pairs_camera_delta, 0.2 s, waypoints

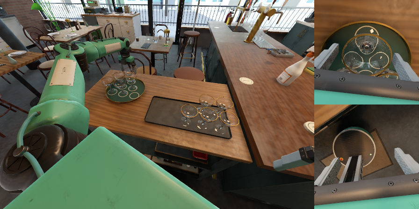R 343 168 227, 1 67 74, 84 39 -37, 110. L -231 -274 861, 1 67 74, 92 28 -26, 110. Base. Camera 563, -1 -67 -74

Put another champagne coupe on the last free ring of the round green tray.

R: position x=+0 y=+0 z=+0 rotation rx=+0.0 ry=-0.1 rz=+0.0 | L: position x=+2 y=-20 z=-26 rotation rx=+0.3 ry=+1.9 rz=+1.9 | base forward=+0 left=+0 turn_left=+0.0
